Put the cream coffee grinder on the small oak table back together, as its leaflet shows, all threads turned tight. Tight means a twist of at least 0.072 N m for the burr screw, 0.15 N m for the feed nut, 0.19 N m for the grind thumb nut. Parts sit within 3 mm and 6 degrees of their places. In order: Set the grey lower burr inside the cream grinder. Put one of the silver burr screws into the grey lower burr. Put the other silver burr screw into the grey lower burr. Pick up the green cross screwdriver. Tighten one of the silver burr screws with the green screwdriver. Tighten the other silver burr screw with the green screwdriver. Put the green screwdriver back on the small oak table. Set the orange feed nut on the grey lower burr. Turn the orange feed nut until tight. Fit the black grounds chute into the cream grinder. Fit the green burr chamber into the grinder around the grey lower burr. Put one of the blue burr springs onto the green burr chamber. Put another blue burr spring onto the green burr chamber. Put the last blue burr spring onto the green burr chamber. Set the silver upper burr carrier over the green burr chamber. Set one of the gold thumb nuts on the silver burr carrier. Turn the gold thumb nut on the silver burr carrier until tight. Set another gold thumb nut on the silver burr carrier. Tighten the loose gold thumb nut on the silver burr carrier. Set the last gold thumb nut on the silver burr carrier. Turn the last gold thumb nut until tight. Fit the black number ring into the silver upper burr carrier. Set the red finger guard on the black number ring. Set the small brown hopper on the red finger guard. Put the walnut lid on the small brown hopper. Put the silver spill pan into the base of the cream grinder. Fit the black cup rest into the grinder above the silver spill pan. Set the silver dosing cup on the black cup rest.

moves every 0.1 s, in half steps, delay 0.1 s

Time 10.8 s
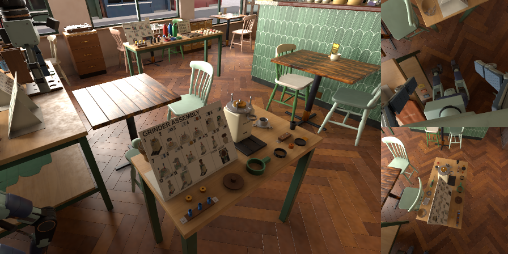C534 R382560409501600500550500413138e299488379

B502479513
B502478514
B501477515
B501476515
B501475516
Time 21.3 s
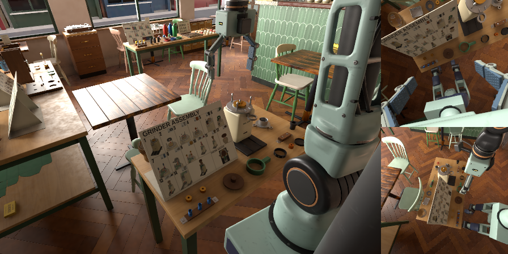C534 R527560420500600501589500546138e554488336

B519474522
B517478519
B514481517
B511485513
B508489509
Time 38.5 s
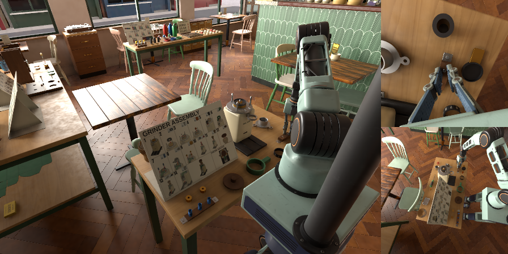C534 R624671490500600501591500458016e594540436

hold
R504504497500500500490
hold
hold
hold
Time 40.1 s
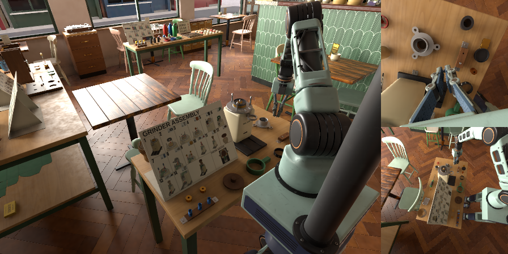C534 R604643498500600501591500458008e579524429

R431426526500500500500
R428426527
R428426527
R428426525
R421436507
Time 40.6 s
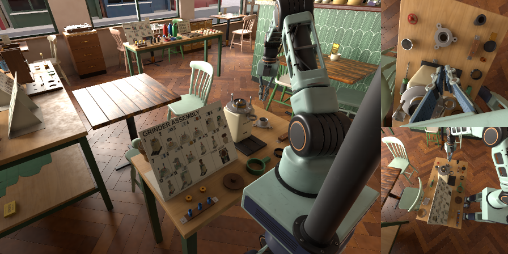C534 R585623505500600501591500458008e569519425

R415452488
R415472463
R426496447
R452518458
R476532480
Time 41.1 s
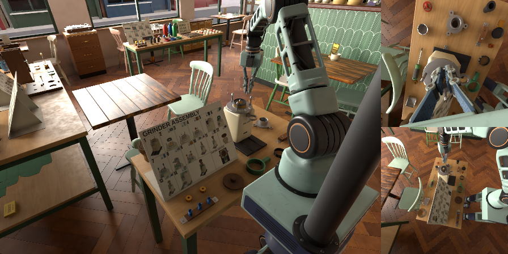C534 R563612499500600501591500458008e559511417

R491524495
hold
hold
hold
R500502500
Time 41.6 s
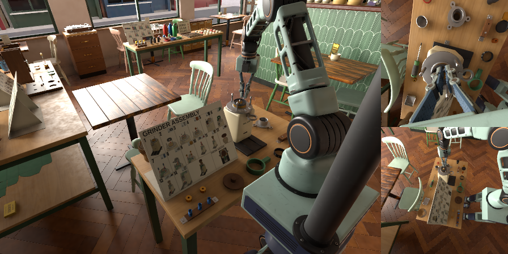C534 R559616496500600500591500458008e558511416

R500506500
R498508499501500498500
R498510499
R499508502
R500508500
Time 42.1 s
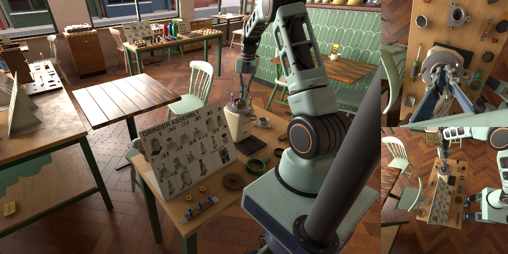C534 R559618496501600501591500458008e558511416

R500508500
R500508500
R500506500
hold
hold
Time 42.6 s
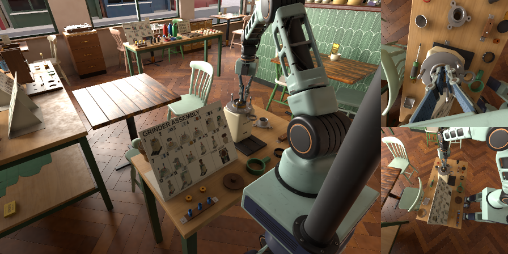C534 R559620496501600501591500458008e557512417

hold
R500500500500500500510
hold
hold
hold
hold
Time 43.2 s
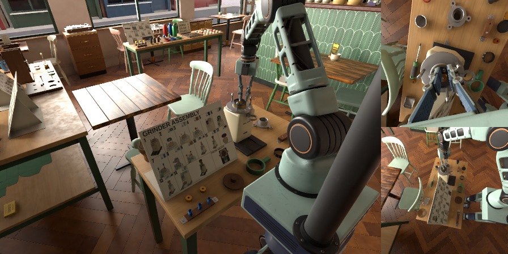C534 R559620496501600501591500458018e557512417

hold
R500482500
R504462505500500500497
R529464522
R558482540
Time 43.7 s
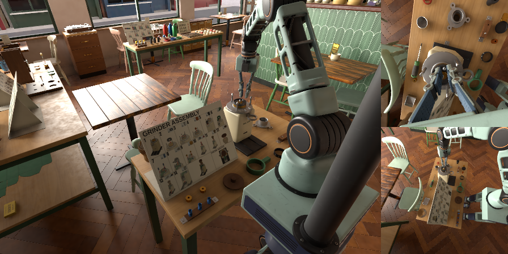C534 R560614497501600501591500458015e558510416

R579510543
R587532529
R582552499
R572566475
R567572464500498500500
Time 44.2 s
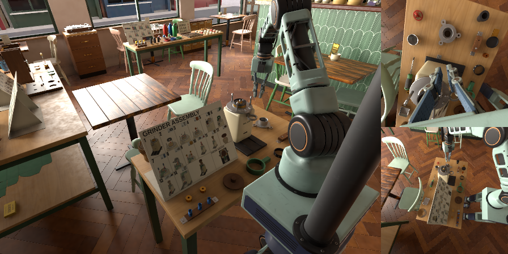C534 R581622503500600500591500458015e566517423

R568574462
R568574462
R568574462
R567572464
R568574462500500500500
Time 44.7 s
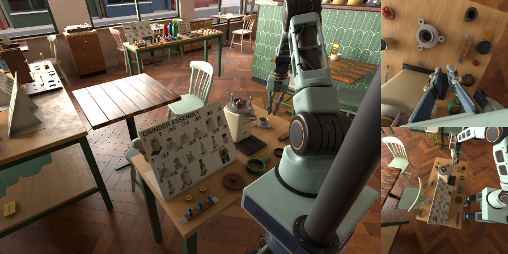C534 R600642493500600500591500459015e576520426

R566574463
R562570465
R540558476
R520546488500500500500
R506526497
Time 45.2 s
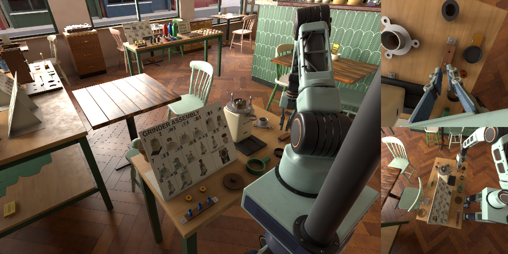C534 R615661485500600500591500459015e587527430

hold
hold
hold
R500512500
R500526500
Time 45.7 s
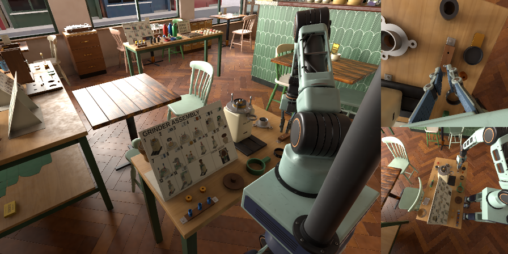C534 R616663485500600500591500459015e588529431

R501532498
R501528498
R501524498
R500518500
hold
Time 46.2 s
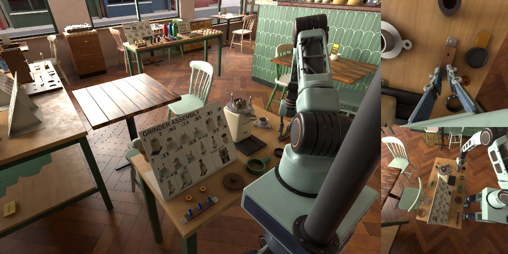C534 R616671484500600500591500459015e589534434

R498502499
R498500499500502500486
hold
R500500500500500500500
hold
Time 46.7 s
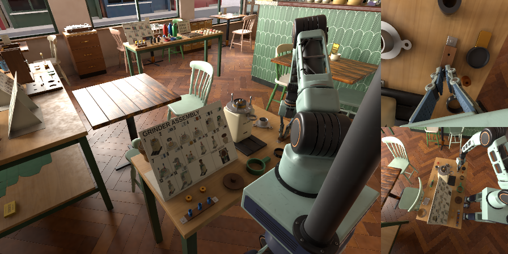C534 R616671484500600500591500458008e589534434

hold
hold
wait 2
R500482500
R498462499
R484446496
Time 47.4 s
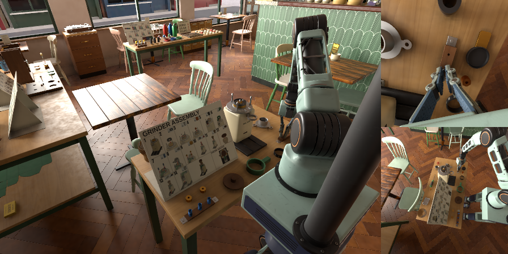C534 R616670484500600500591500458008e589533434

R464438494
R447432492
R435428490
R433426489
R433426489
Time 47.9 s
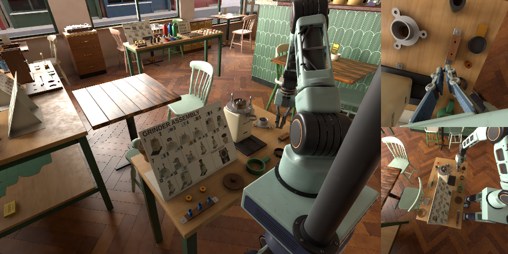C534 R605652482500600501591500458008e580520426

R431428488
R431428488
R431426488
R431426488
R431428488
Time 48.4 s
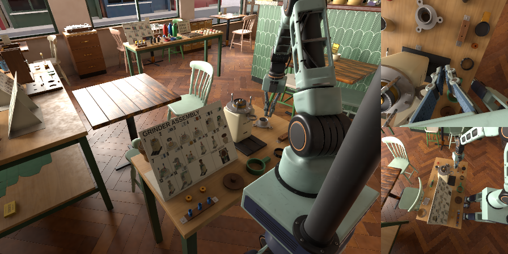C534 R586632479500600501591500458008e569506413

R432428491
R431428492
R429434496
R425452516
R424476541500500500500
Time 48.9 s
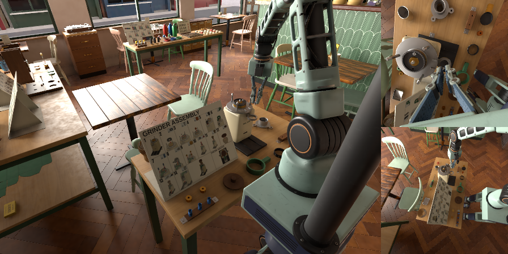C534 R567612476500600500591500458008e562498400

R433506557
R444526561
R466536543
R485536519
R497520505
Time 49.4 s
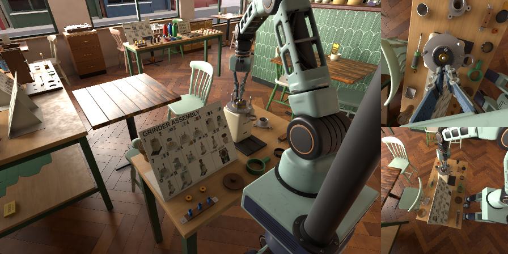C534 R550613489501600499591499458008e555506410

R500506500
hold
hold
hold
R502504501
R499510502
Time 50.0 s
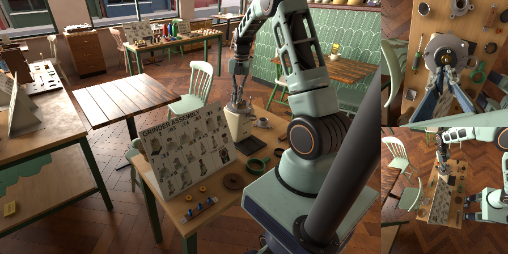C534 R550616489500600500591500458008e555507411

R499512502
R500510500
R501510498
R500510500
R500508500
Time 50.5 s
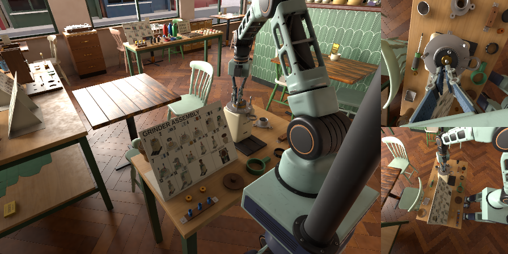C534 R550619489500600500591500458008e554508412

R500506500
hold
hold
R500502500500500500510
R500502500500500500509
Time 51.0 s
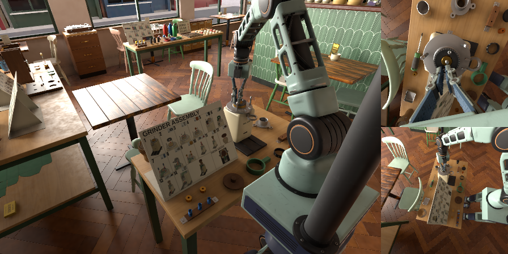C534 R550620489500600500591500458008e554508412

hold
hold
hold
hold
R500484500
R496466503498496499538
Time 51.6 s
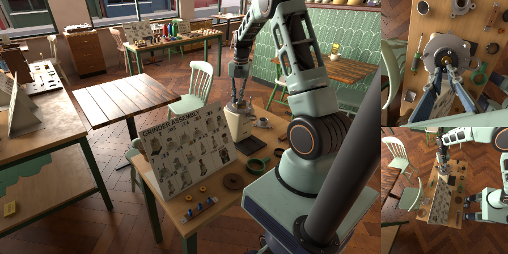C534 R550620489500600500591500458016e554508412

R478464506496476500500
R457476513489456503500
R443490517485444503500
R440500518483436502500
R441508516484434500500
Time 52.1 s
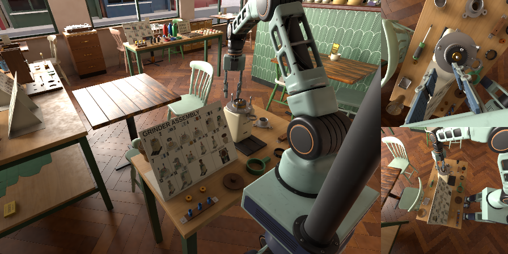C534 R541613492500600493599499486049e553511416

R446516516483434498500
R451526515484434496500
R457536513484432496500
R463544510485432494500
R469552511487434491500
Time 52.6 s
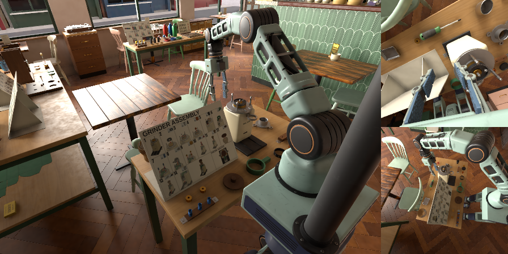C534 R527618496512597480587500549055e546529428

R472556510489434487500
R473558508491434486500
R475560509493434487500
R475560509494434486500
R474560511495434484500
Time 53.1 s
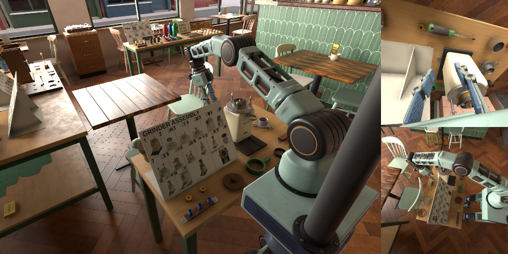C534 R519634498535592485540500591055e533548433

R474558511498434483500
R474558511501432485500
R472558510503434486500
R472558510506436485500
R474558511508440486500
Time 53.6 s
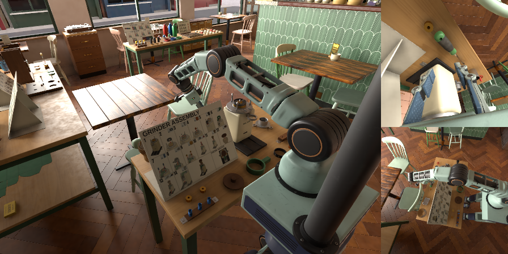C534 R512650501551585512477500597055e521553427

R482552508505456491500
R492542502502476496500
R499524502
R497506501502498501500
hold
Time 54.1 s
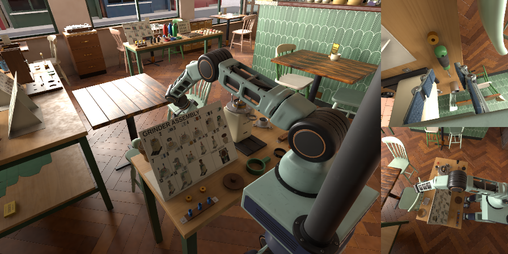C534 R508663503550580532446501584055e515555423

hold
R502518501
R500536500
R501542498
R500538500
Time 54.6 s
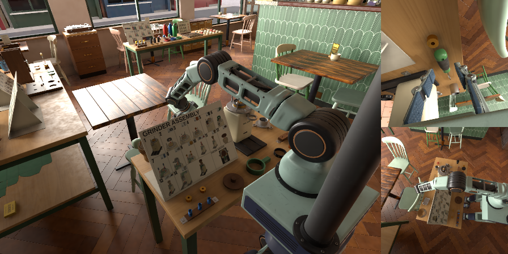C534 R508667503550580532446500584055e515558423

R500532500
R500522500
R500510500
hold
hold
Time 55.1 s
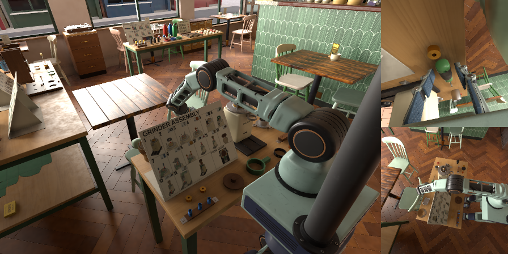C534 R508674503550580532446500584055e514564424

R500500500500500500460
R500500500500500500460
R500500500500500500460
R500500500500500500460
R500500500500500500464
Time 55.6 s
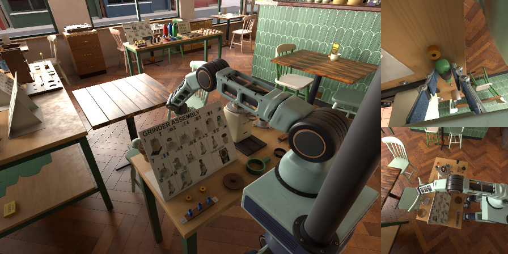C534 R508674503550580532446500584033e514564424

hold
hold
hold
R500480500
R500456500
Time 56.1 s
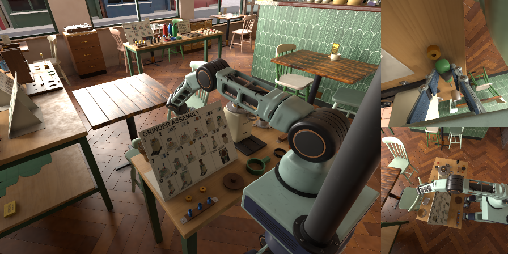C534 R508673503550580532446500584032e514564424

R506432501497500505500
R517420502492502511500
R525408504489502517500
R529400504485502519500
R529396504484500521500
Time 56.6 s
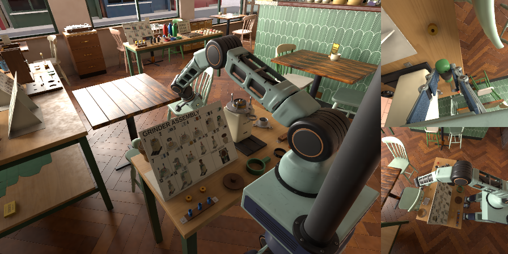C534 R512652503541587527446499584032e522545424

R530396507486500522500
R530396507487502520500
R529396504485502519500
R528396506484500521500
R531396505486500522500
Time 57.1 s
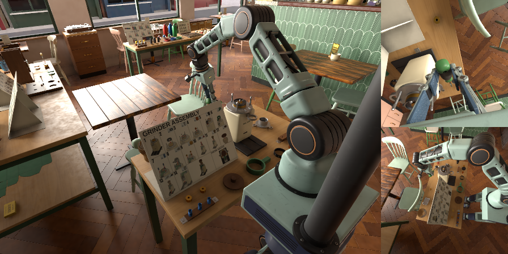C534 R519624505523596515446500584032e542525424

R534398505486500522500
R538400502485500519500
R554410493486500517500
R570428481490500515500
R585452469494502511500
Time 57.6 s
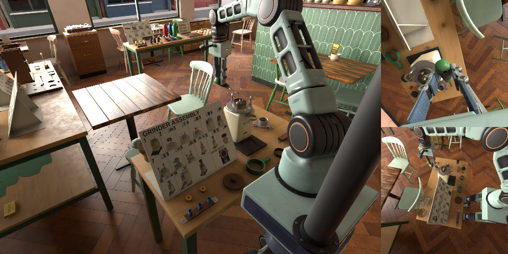C534 R532597504504600503446500584032e558516422

R593474459494502506500
R595486451494508506500
R591490449493516510500
R572488450490530519500
R552486455486542526500
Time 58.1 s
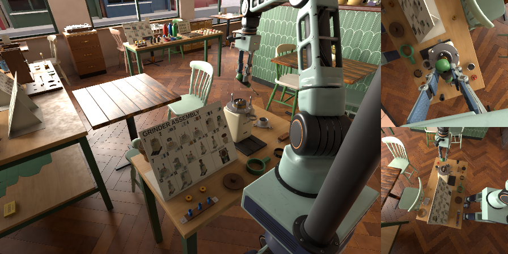C534 R556591492494600498454499589032e574504410

R534486462487546532500
R524484468491546534500
R519482469494546533500
R513484471497546535500
R512484474500546534500
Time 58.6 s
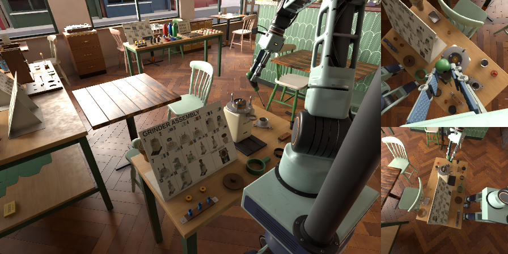C534 R565587483462592499497500600032e585499400

R512484474503546533500
R512486474507546533500
R512492474510544533500
R512504474512544532500
R511522476513544530500
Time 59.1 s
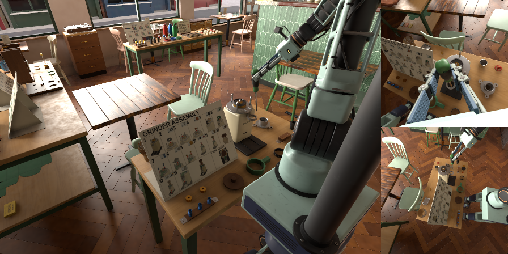C534 R568584476439574527540500592032e587492384

R509556484510530519500
R506586494505514507500
R503602499
R501598498
R499576497
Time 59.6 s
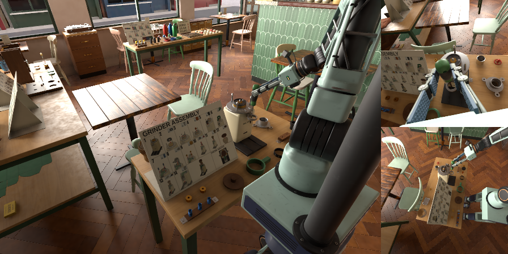C534 R570604473437564544557500582032e592494385

R500552500
R500526500
R498508499
R499500497500500500500
hold
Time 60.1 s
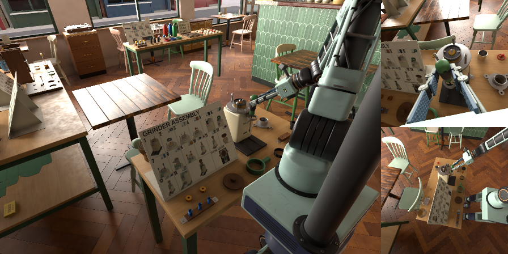C534 R570614473437565544557500582032e598498392

R502502501
R504514502
R506528501
R506538501
R504540500
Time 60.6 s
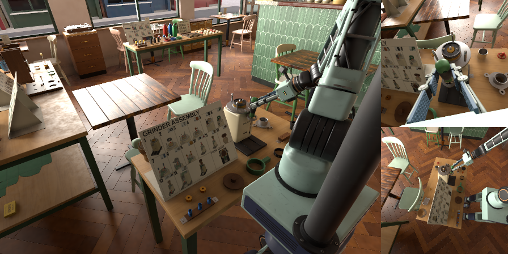C534 R571618473437564544557500582032e600500394

R500536500
R500530500
R501524498
R501516498
R500508500
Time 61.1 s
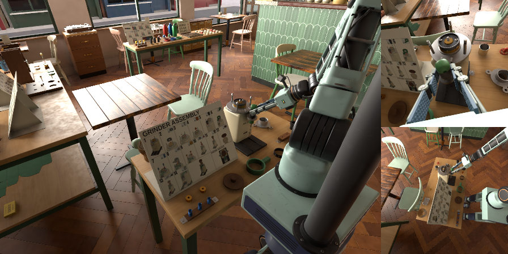C534 R571627473437564544557500582032e605505400

hold
hold
R500502500500500500518
hold
hold
hold
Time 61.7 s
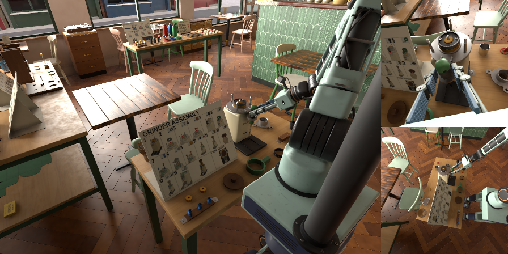C534 R571628473437564544557500582045e606506401

hold
hold
R500500500497500496500
R499498502493500492500
R496498503488500484500
R495500502482500474500
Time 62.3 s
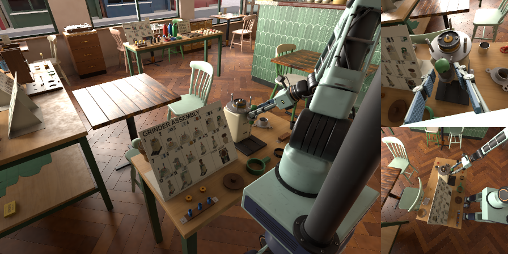C534 R571627473439567542557500582051e604505400

R495500502479500468500
R494500503477500467500
R494500503477500467500
R495500504477500467500
R495500504477500467500
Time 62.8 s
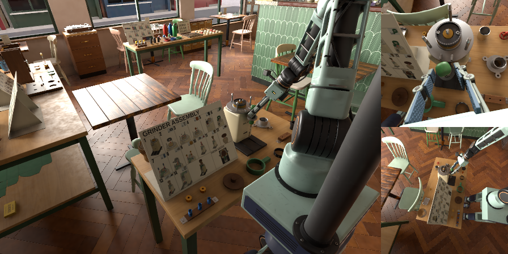C534 R569627473460588527557500582051e586499399

R494500503477500467500
R495500502477500467500
R496500503477502467500
R496500503481502472500
R497500501486500479500
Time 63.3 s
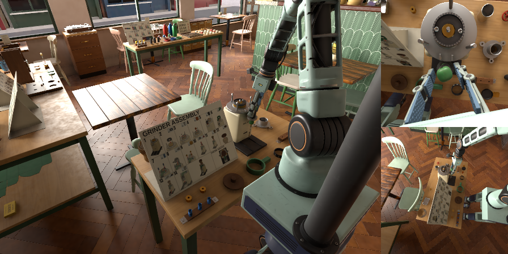C534 R568627474489599507557500582051e568500403

R500500500491500488500
R500502500496500495500
R500502500501500498460
R499500497500500500460
R498498499500500500460
